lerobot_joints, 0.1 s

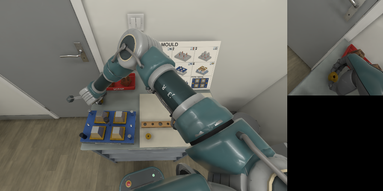R joints 95 -11 -141 75 -118 46 -65, 583 127 24, -1 0 -100, 100 -6 -1, 22, tips 15 27 124, 23 63 125, 6 64 125, -10 41 57, -22 42 51. Torso joints 789. Base. Head -16 55. Camera 125 -22 650, 55 -16 -82, -27 -96 0
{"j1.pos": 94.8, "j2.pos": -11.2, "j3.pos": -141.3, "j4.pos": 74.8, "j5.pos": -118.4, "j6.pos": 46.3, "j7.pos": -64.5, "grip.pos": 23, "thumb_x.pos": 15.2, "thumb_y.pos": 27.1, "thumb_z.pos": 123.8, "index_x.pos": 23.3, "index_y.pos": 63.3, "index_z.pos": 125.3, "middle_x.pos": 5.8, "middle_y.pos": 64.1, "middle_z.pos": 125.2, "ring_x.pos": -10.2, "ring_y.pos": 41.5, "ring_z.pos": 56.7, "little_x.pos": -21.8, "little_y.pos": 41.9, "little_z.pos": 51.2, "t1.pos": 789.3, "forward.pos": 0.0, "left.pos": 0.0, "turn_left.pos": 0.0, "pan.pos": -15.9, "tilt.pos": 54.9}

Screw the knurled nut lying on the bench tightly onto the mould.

{"j1.pos": 96.0, "j2.pos": -12.4, "j3.pos": -143.2, "j4.pos": 75.0, "j5.pos": -116.9, "j6.pos": 44.9, "j7.pos": -63.6, "grip.pos": 7, "thumb_x.pos": 15.9, "thumb_y.pos": 38.8, "thumb_z.pos": 121.0, "index_x.pos": 23.2, "index_y.pos": 58.0, "index_z.pos": 123.3, "middle_x.pos": 5.7, "middle_y.pos": 57.5, "middle_z.pos": 122.9, "ring_x.pos": -10.5, "ring_y.pos": 41.5, "ring_z.pos": 56.9, "little_x.pos": -21.5, "little_y.pos": 41.9, "little_z.pos": 50.9, "t1.pos": 788.1, "forward.pos": 0.1, "left.pos": 0.0, "turn_left.pos": 0.0, "pan.pos": -15.9, "tilt.pos": 54.9}
